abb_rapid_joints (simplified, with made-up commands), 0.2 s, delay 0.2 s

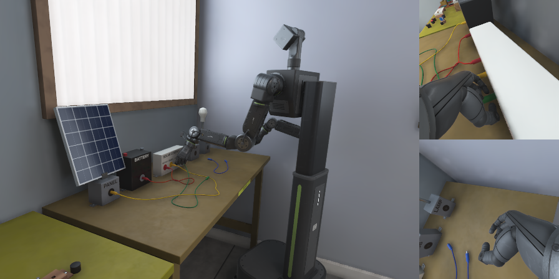R joints -21 16 -24 131 5 -65 116, 362 -50 126, 36 83 -43, 47 -56 -68, 12, tips 14 22 90, 14 57 91, 5 37 62, -8 34 55, -18 32 50. L joints 11 2 23 87 -26 -80 103, 472 432 35, 45 -4 -89, 42 -87 25, 12, tips 14 -22 91, 15 -57 92, 5 -36 59, -8 -34 53, -18 -33 47. Torso joints 857. Base. Camera -656 1267 477, 71 -67 -21, -68 -73 4
T_ROB_R: MoveAbsJ [-20.6,15.6,-24.3,131.4,4.9,-64.9,116.2], v10, fine, tool0;
T_ROB_R: g_MoveTo 12.3;
T_ROB_R: Set_thumb [14.3,22.0,90.4];
T_ROB_R: Set_index [14.5,56.8,91.3];
T_ROB_R: Set_middle [4.7,37.0,62.2];
T_ROB_R: Set_ring [-8.0,33.9,55.4];
T_ROB_R: Set_little [-17.9,32.5,49.6];
T_ROB_L: MoveAbsJ [10.6,2.4,22.9,87.4,-26.3,-80.1,103.0], v10, fine, tool0;
T_ROB_L: g_MoveTo 12.1;
T_ROB_L: Set_thumb [14.2,-22.0,90.7];
T_ROB_L: Set_index [14.6,-57.3,91.7];
T_ROB_L: Set_middle [5.5,-36.2,59.4];
T_ROB_L: Set_ring [-8.2,-34.4,52.9];
T_ROB_L: Set_little [-18.1,-33.0,47.0];
Set_torso [856.7];
Set_base [0.0,0.0,0.0];

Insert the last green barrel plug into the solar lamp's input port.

T_ROB_R: MoveAbsJ [-20.7,15.7,-24.3,131.5,4.9,-64.9,116.2], v10, fine, tool0;
T_ROB_R: g_MoveTo 12.6;
T_ROB_R: Set_thumb [14.1,21.6,90.4];
T_ROB_R: Set_index [14.4,56.7,91.3];
T_ROB_R: Set_middle [4.7,37.1,62.3];
T_ROB_R: Set_ring [-8.0,33.8,55.2];
T_ROB_R: Set_little [-17.7,32.5,49.5];
T_ROB_L: MoveAbsJ [2.2,0.5,23.4,101.7,-23.9,-78.7,100.1], v300, fine, tool0;
T_ROB_L: Set_thumb [14.4,-22.0,90.6];
T_ROB_L: Set_index [15.1,-57.8,91.4];
T_ROB_L: Set_middle [5.5,-36.2,61.8];
T_ROB_L: Set_ring [-8.2,-34.4,54.4];
T_ROB_L: Set_little [-17.7,-32.5,49.6];
Set_base [0.1,0.0,0.0];
